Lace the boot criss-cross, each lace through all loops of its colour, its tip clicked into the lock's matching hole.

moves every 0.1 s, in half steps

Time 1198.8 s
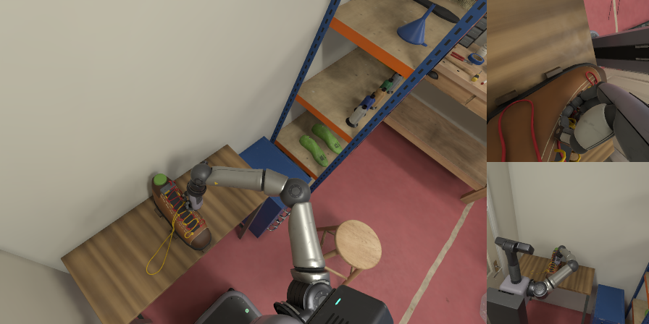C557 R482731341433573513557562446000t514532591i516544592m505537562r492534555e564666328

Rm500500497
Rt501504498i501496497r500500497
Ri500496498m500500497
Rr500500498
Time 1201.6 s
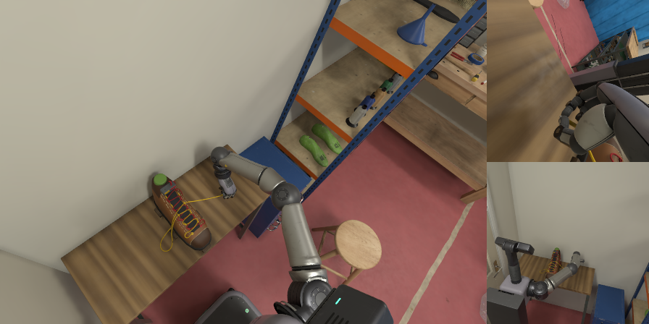C557 R521749360480598493572510432000t515532590i517544592m506537556r492535550e561677329

R518554470493502463500t500503499i500497498
R481548454508502469500t500502499m500500501
R461542446515502475500r500500501
R456540447517500482500
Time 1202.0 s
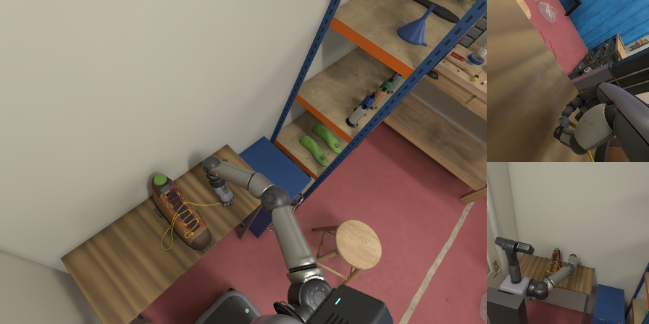C557 R520757354496600495572500431000t515532590i516544592m506537557r492535550e554682327

R465536460514500487500
R480532476
R491522487
hold
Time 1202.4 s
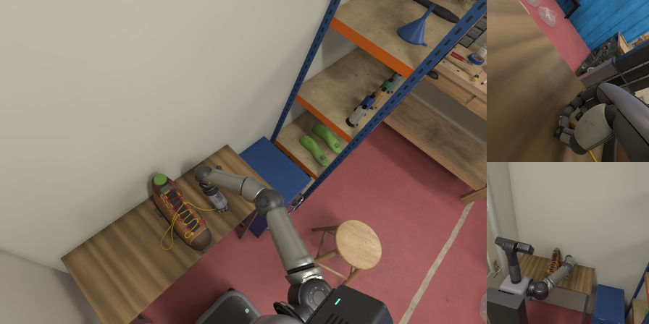C557 R517762350500600500572500431000t515532590i516544592m506537557r492535551e550684326

hold
hold
hold
Rt500501499i500499499
Rt501500500i500499500
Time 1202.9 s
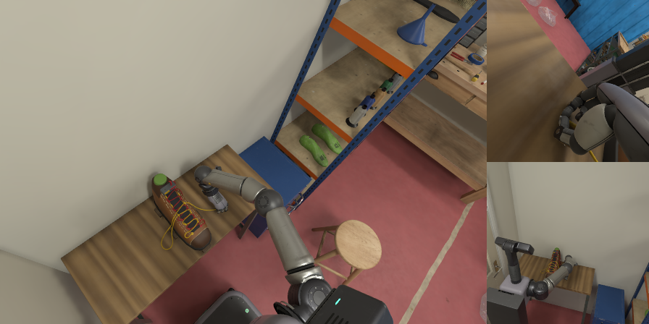C557 R516762350500600500572500431000t514532590i516544592m506537557r492535551e550685326

Rt500498500i500502500
Rt500497500i500503500
Rt499495500i499507500
Rt500497500i499507500m500500503r500499502
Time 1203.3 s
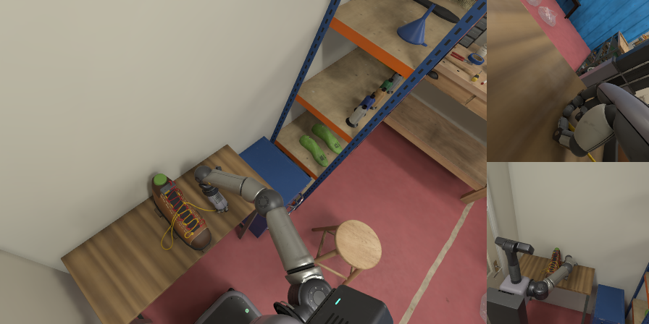C557 R516762350500600500572500431002t514528590i516548592m506537557r492535551e550685326

Rm500500504r500499503
Rr500499504
Rm500500503
hold
hold
